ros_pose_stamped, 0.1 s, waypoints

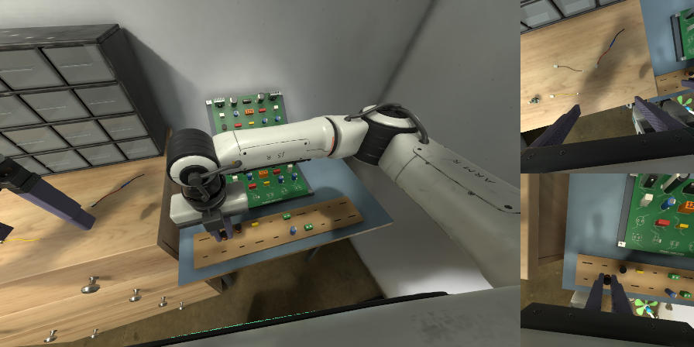R 326 54 909, 0 0 -100, 13 -99 0, 16. L 330 350 1036, 0 0 -100, 0 -100 0, 128. Base. Head -8 49. Camera 147 -11 1329, 65 -9 -75, -14 -99 0
right_pose: {position: {x: 0.3260, y: 0.0541, z: 0.9088}, orientation: {x: 0.998, y: 0.065, z: 0.000, w: 0.001}}
right_gripper: {position: 0.0160}
left_pose: {position: {x: 0.3298, y: 0.3502, z: 1.0364}, orientation: {x: -1.000, y: 0.001, z: -0.001, w: 0.001}}
left_gripper: {position: 0.1280}
base: {forward: 0.0000, left: 0.0000, turn_left: 0.000}
head: {pan: -0.140, tilt: 0.854}

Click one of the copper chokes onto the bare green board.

right_pose: {position: {x: 0.4121, y: 0.0319, z: 0.9144}, orientation: {x: 0.998, y: 0.067, z: -0.001, w: 0.000}}
right_gripper: {position: 0.0000}
left_pose: {position: {x: 0.3298, y: 0.3501, z: 1.0364}, orientation: {x: -1.000, y: 0.002, z: 0.000, w: -0.002}}
head: {pan: -0.139, tilt: 0.847}
